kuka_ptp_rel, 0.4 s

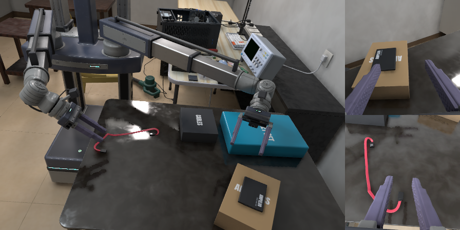R joints -20 108 111 50 -75 102, 633 226 84, 0 78 -62, 100 0 0, 34. L joints 54 184 178 68 -79 94, 696 703 143, 85 -37 -37, -40 -92 0, 80. Torso joints 483. Camera 1250 420 674, -79 5 -61, -1 100 10

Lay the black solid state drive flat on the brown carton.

L: PTP_REL {A1 -0.06, A2 -0.7, A3 -0.7, A4 0.17, A5 0.21, A6 -0.36}
